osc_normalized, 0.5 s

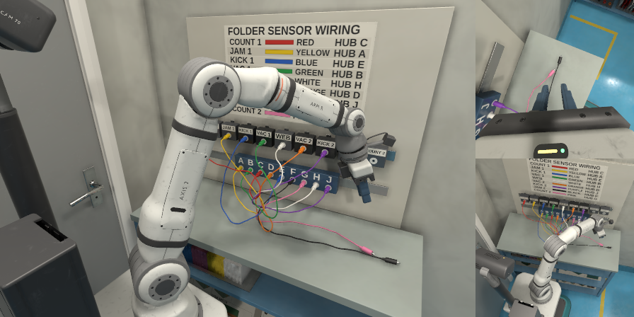R 534 -302 222, 18 -28 -94, -84 -54 -1, 24. Base. Camera -228 -434 671, 73 53 -43, 58 -82 -3

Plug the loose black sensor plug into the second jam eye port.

[0.154, -0.515, -0.472, 0.004, 0.001, -0.316, 0.56, 0.000, 0.000, 0.000]
